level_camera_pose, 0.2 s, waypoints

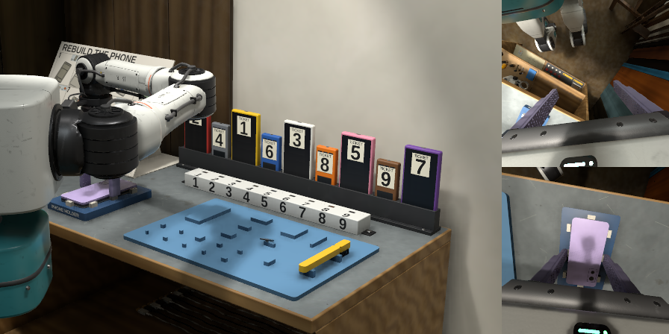R -322 599 1711, 0 100 0, -79 0 62, 83. L -620 458 1490, 0 100 0, -100 0 -3, 128. Camera 639, 0 31 95, 100 -1 0
R420650678500600500421500562083 L345615623500600500400500497128

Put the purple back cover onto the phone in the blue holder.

R420649678500600500421500562090
